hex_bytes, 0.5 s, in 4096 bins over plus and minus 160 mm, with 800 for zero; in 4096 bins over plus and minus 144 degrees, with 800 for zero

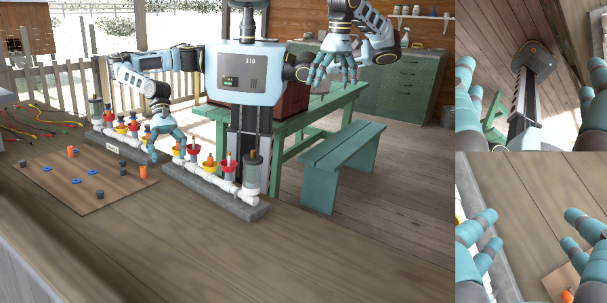R -171 448 983, 23 77 -60, -94 1 -35, 68, tips 18 -42 131, 19 42 131, -19 42 131, -19 -42 131. L 311 211 1017, 0 100 0, -93 0 -38, 112, tips 19 66 131, 19 -66 131, -19 -66 131, -19 66 131. Base. Camera 1465, 1 40 92, 100 -3 0

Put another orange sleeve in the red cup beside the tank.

4BD9BA6EA89680674E62C8008008008008008008008008008008008007F88067FD800800800000800800800800800800800800800800800800800800800
